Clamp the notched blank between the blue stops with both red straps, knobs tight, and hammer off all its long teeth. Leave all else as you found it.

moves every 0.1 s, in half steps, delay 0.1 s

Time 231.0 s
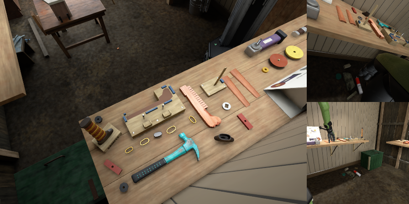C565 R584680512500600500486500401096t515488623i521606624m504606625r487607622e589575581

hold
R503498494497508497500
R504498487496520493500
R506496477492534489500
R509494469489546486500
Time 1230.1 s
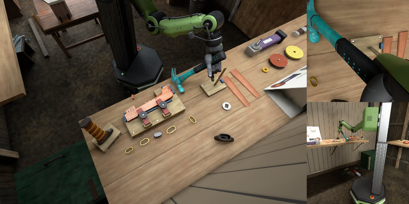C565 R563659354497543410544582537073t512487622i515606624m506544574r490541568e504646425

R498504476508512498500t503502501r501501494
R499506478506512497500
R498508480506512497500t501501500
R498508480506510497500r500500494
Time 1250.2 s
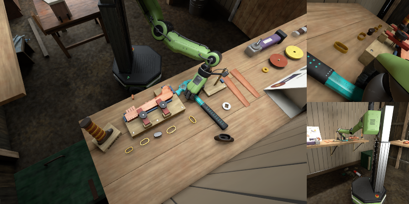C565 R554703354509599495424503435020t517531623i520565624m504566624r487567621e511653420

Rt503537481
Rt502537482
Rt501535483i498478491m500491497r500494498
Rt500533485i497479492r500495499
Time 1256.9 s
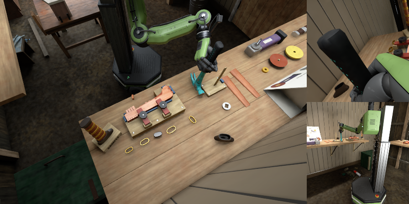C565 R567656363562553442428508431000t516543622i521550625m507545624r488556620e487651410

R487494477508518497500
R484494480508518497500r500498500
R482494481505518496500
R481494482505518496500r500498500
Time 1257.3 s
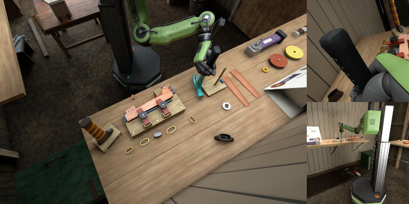C565 R565656358556554437421513440000t516543622i521550625m507545624r488554620e489651410

R479494481505518496500
R482496481506518495500r500498499
R484496480506518495500
R482498481506518495500t503527485
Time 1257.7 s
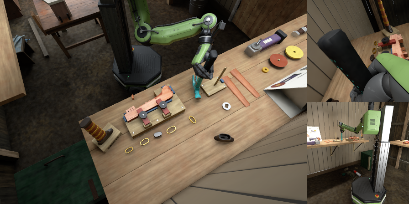C565 R560656352549554431414519453000t515543622i521550625m507545624r488552620e491650410

R482498486505518493500r500499500
R483500491503516495500
R489500496503510498500
R494496499
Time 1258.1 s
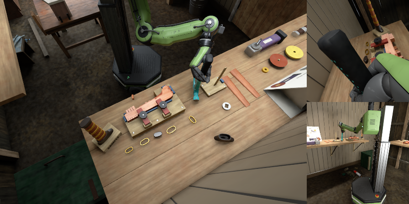C565 R557657349543553428410523463000t515543622i521550625m507545624r488552620e492649410

hold
R500496503
hold
R505496509506498501500
R511498514508498501500t502527485
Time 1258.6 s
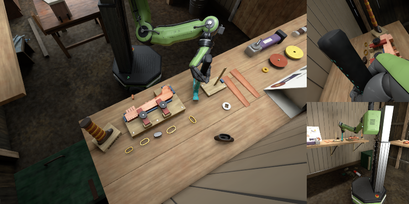C565 R556657350543554427410523463000t515543622i521550625m507545624r488552620e493650410

R515498519510496503500
R513498520511496504500
R513498520511496504500
R514496517510496503500
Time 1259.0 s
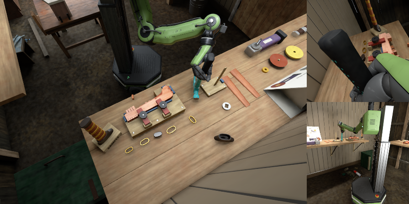C565 R559657352543558431410523463000t515543622i521550625m507545624r488553621e495650411

R510494513507496502500
hold
R501496504
hold
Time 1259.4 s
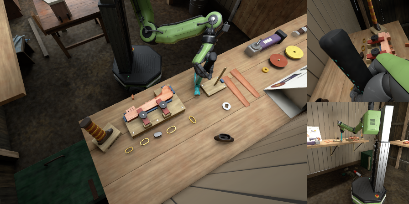C565 R560658355544562435411523462000t515543622i521550625m507545624r488553620e497651412

R500494503
R495488497498500501500
R484478490494500502500
R478472485492500503500r500499500
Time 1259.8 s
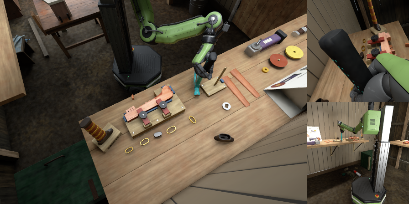C565 R560657354544561434411522461000t515543622i521550625m507545624r488552620e497651412

R476470483491500505500e482482486
R480472485492500506500t501527485
R482470486492500503500
R486484496497500502500
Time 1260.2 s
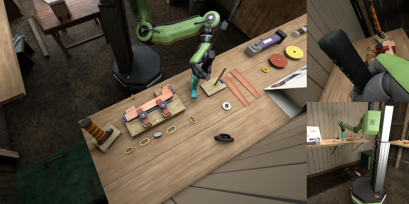C565 R556652350542557429410517460000t515543622i521550625m507545624r487553621e493647409

Rr501498500e495496497
Re498494501
Re496484501
Rr500498499
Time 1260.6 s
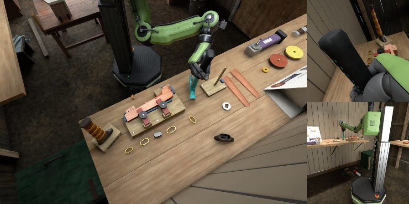C565 R554650349541556428410515460000t515543622i521550625m507545624r488552621e492648408

hold
B500500501
Rr500499500 B500500509
B500500524
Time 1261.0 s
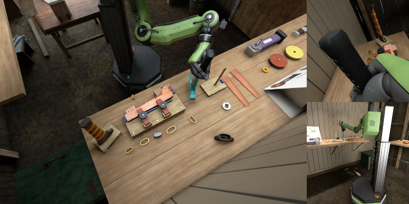C565 R554650349541556428410515460000t515543622i521550625m507545624r488551621e493648408

B500500535
Rr500497499 B500500533
B500500518
hold
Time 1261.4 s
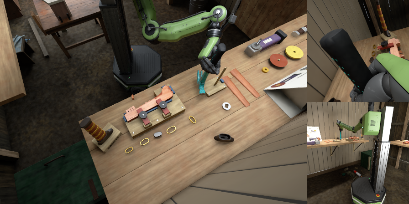C565 R570650359547556432413514452000t515543622i521550625m507545624r488551621e503648412

Rr500497499
hold
hold
hold
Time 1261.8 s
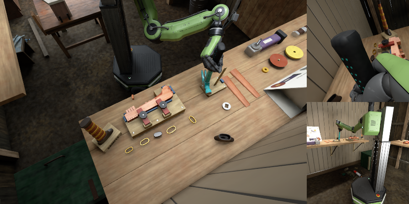C565 R569650358547556432413515452000t515544622i521549625m507545624r488549620e502648412

hold
R487498492500506500500t500527485e494486499
R478498481500512500500
R471500474500516500500
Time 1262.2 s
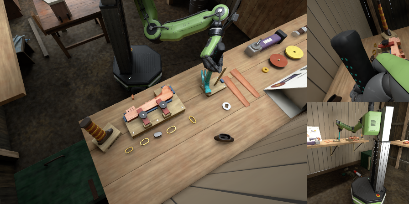C565 R568650357545556430412514455000t515544622i521549625m507545624r488548620e501645411

R469504470498516501500r501498500
R466504467498516501500
R467508469498516501500
R472510475497514499500
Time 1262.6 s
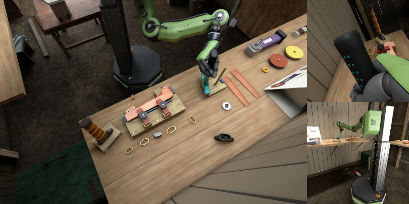C565 R561651350536555425407513465000t515544622i521549625m507545624r489546620e500644410

R478514481497512499500r500499499
R484516487498508501500
R490518492
R493518497500504500500
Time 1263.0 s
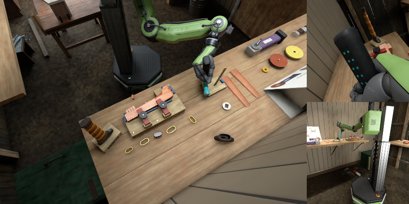C565 R557653346531554422405513471000t515544622i521549625m507545624r489545619e499644410

R493516497500504500500t504526486
R494510499t504524489i498480491r500501501
Rt502516493i498485493m498495497r499502501
Rt501509497i499489496m498497499r499503501
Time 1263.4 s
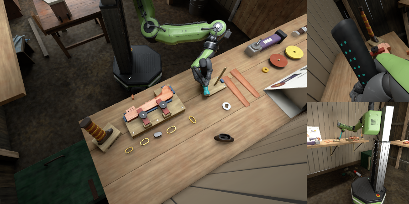C565 R555657345529554421404513473000t515543622i521549625m506545624r489545620e498645410

Rt502511496
R500498500499500498500t503514494i497490495m500496498r500501501
R498494497497502499500t503516493i497487494
R494488494496502498500t502515494r500499500
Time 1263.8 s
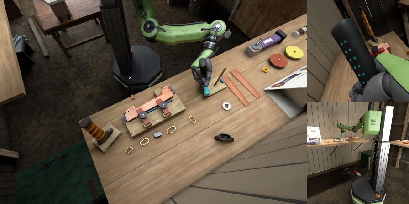C565 R556657345529553421404513474000t515543622i522549625m504545625r488548621e498645410

R491486489496504501500t503517493i498484493m501495497r500498499
R488488486t503515494i499485493m501496497
R488494482498504501500
R486498478498504501500
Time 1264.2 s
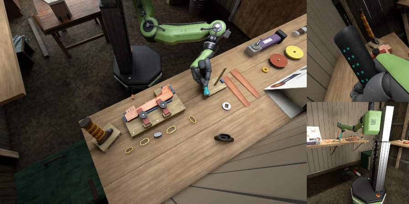C565 R553654343528551419404513475000t514544622i518551626m503545624r488546620e498643409

R485500477499504503500t504517493i502482493m501495498
R486498478499504503500t504516493i503483493
R490498488t503514494
Rt504518492m502495497
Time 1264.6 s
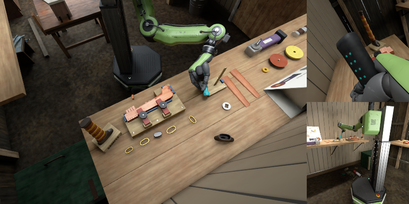C565 R551654338525551418403511478000t513543622i520549625m503544625r488546620e497642409

Rt505518492i500486494m502496497
Rt505517493i501487495
hold
Ri496487494
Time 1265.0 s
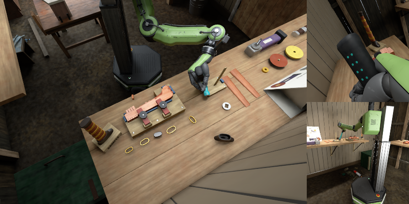C565 R550654338524551418403511478000t515543622i524548625m505545625r488546620e497641409

hold
Rt503516493
hold
Rt504515493
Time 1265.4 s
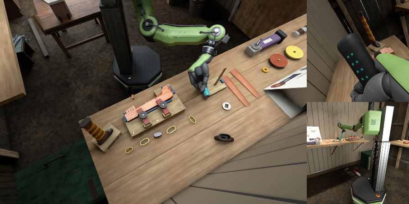C565 R550654338524551418403511478000t515544622i519551626m505545625r488546620e497641409

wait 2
Rt502508497i500492497m500498499
Rt500501500i500501500m500500501
Rt500499500i500501500m500502500r500502500
Rt500497500i500502500m500503499r500503500
Rt499495500i499502499m500504499r500505500
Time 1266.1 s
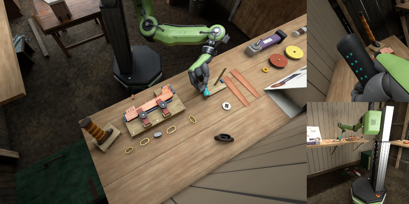C565 R550654338524551418403511478000t515543622i519554626m505546625r488547620e497642409

Rt499490501i499510500m501514502r500512501
Rt499490502i501510499m500513502r500510501
Rt500495502i501508499m499509501r500509501
Rt500498501i502503498m499503499
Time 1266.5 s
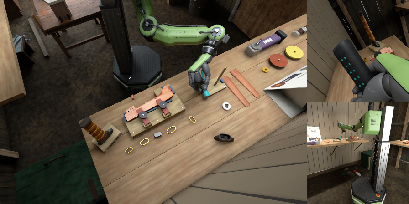C565 R550654338524551418403511478010t515535623i519562626m505558626r488557621e497642409

Rm499501499
R506496506501498502500i502499500
R517492511504492499500t500499500i502498500
R528490517506490498500i501497500
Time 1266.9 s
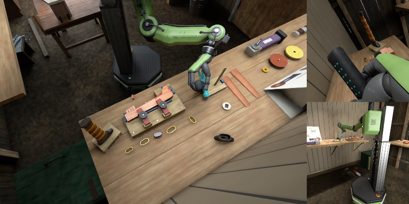C565 R551654338525552418403511477015t515533624i521566625m504561625r488561621e498642409

R534490518509488499500i500496500
R535488520509486499500
R535488520509486499500t501507498i499499499m500498499r500498500
R535490520508486497500t502516495i499495498m500495498
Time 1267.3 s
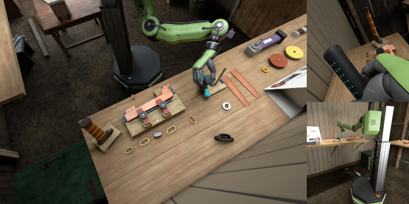C565 R557652342532556423405513470014t515533624i522563625m504561625r488561621e500642410

R532490520508486497500t502521492i499492497m500494497r500498500
R532488520507486500500r500497499e517504508
R530488521507486500500t500505498i500497499m500498500
R529486519507488500500t500498501i500499500m500502501r500500499
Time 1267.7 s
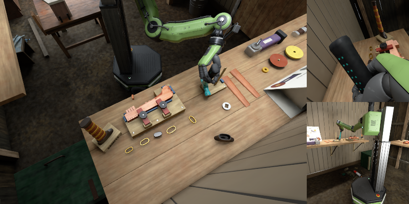C565 R565650346540560431409516461000t516549619i521558623m504555622r488559621e505643412

R528490520507486500500t500496502i500500501r500501500
R527488518503486501500t500491504i500503502m500504502r500502501
R521490517501488502500t499490503i500504501
R515492516499490503500i500503501
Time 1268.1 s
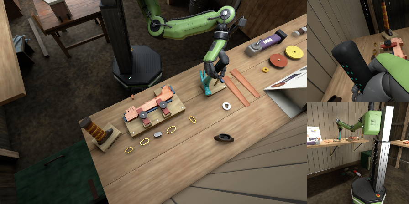C565 R571648350546563437413517454000t516544621i521559624m504558624r488560621e507643413

R512492514499490503500t499492502i500500501m500502501r500501500
R509494511498492501500
hold
Rm500501500
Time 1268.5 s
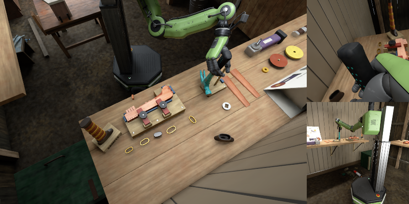C565 R573647353549563440416516448012t515534624i521562626m504560625r488562622e508644413

hold
hold
hold
hold
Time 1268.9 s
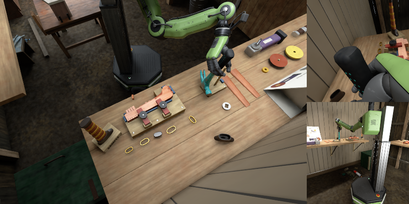C565 R574646353549563440416516448014t515532624i521561626m504561625r488562622e508644413

hold
hold
hold
hold
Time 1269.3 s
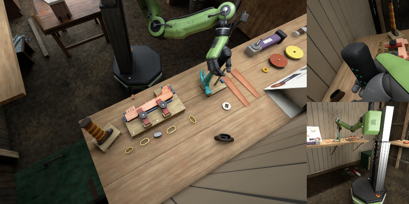C565 R574647353549563440416516448014t515532624i521561626m504561625r488562622e508644413

R496498505499502498500
R494498509498506497500
R489498509498506497500
R489498509498506497500
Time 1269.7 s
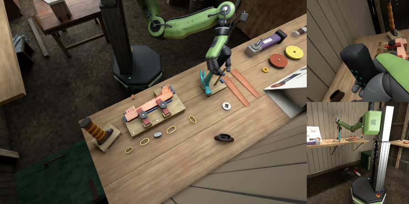C565 R573646354549562439415516449014t515532624i521561626m504561625r488562622e507644413

R489498509498506497500
R491498508498506497500
R494498506
hold
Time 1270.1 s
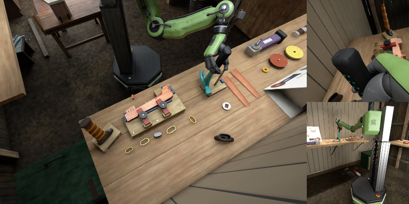C565 R571646356547560435413517453014t515532624i521561626m504561625r488562622e506644412

hold
hold
Rt500505500i500494500m500495500r500495500
hold
Rt500505500i500494500m500494500r500495500
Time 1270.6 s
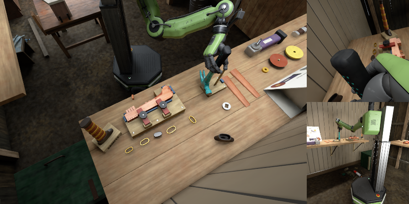C565 R571646356547560435413517453007t515535625i521557626m504558626r488558622e506644412

Ri500494500m500494500r500495500
Rt500499500m500494500r500499500
Rt501507498i499495498m500499499r500498499
Rt503520492i499490495m501497497r500496498
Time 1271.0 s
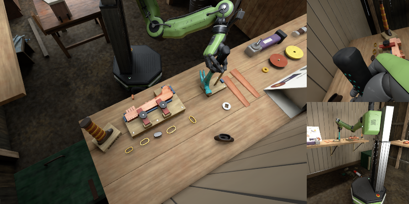C565 R571646356547560435413517453000t515537624i521551626m504552625r487556622e506644412

Rt504530486i499486492m501495496r501495498
R500496500t504528485i499485491m500494496
R499490498t504526486i497484492m500494497r501496498
R498484497r500497499
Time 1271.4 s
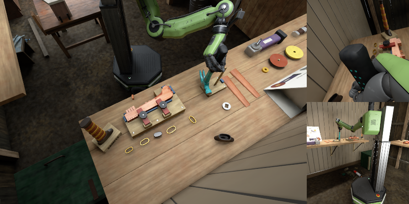C565 R571645356547560435413517453000t513548620i521550624m504551624r488553620e506644412

R498482497i498484492
R498486497i498482491m501492496
R499492498499500498500t506523487i498482491
R501496502
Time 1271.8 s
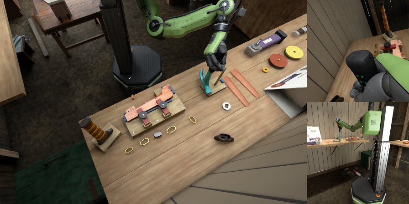C565 R570643355547560435413517453000t513549620i522550624m504552624r488552620e506643412

Ri497484492r500498499
hold
R500496500t507529482i497479489m501490495r501497499
R498492497t508530480i497478488m501489495
R496488493t508531480
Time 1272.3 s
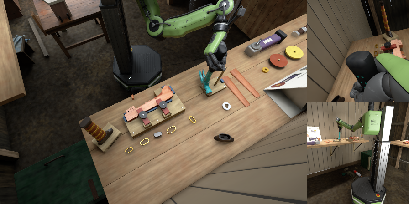C565 R570643355547559435413517453000t513549620i522550624m504552624r488552620e506643412

R496488493i497478488m501488494
R497490495503500501500r500498499
R497492499
Rt507531479
